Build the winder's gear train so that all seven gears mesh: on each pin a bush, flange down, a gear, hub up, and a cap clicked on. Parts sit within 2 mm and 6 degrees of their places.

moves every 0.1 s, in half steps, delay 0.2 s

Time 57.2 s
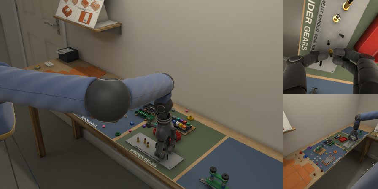C529 R529727510508600502548494587012t500482658i515517660m485516660e477602417

R475436521501502502500e497476504
R455440545m500502500e503474514
R429460569501502502500t500499500e511482530
R413474586501502502500e518490540
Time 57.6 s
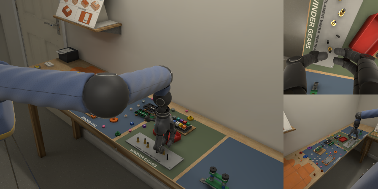C529 R526716513508600503549493587016t500480659i515518660m485519660e476596418

R409484590502502504500e521496547
R407488591e524496557
R407492591e525494564
R407494591503500501500e524496571
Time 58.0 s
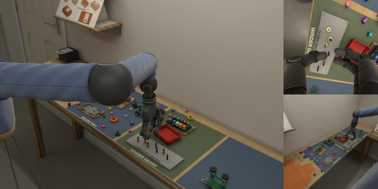C529 R508711530507600504550493586017t500480659i515519660m485519660e480593429

R407496591504502503500e523500573
R407498591e523502578
R407502591e523504587
R406506589504500503500e520508589
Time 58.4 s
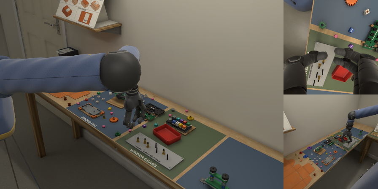C529 R489711550507600505551492586017t500480659i515519660m485519660e485591446

R407506591504502503500e517508597
R408510589e515512602
R411516587e513520603
R422522577503502501500e508522592
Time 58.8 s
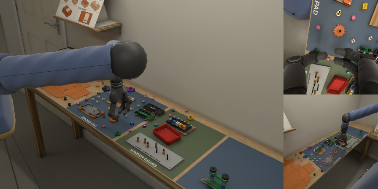C529 R470712569506600506552492585017t500480659i515519660m485519660e489592468

R435528562e504522576
R452534542
R475538521501500502500
R490530507
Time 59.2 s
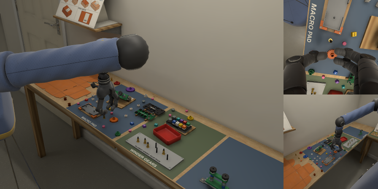C529 R454718583505600507553492584017t500480659i515519660m485519660e490596487

R498514501
hold
R498496501
hold
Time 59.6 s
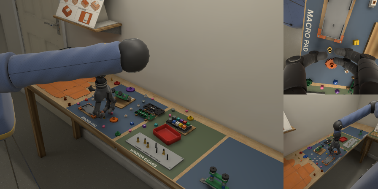C529 R453724585504600507553492584017t500480659i515519660m485519660e491600488

hold
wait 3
R497510499t500502499i500499499m500499499
R497520499t500503499i500498499m500498499
R497524499t500505500i500495500m500495500
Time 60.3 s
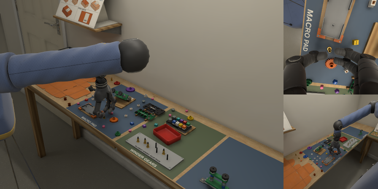C529 R453724585505600507553492584017t500480659i515519660m485519660e491600488

R497520499
R497512499t500503501i500496501m500496501
Rt500503500i500495500m500495500
Rt500503500i500495500m500495500
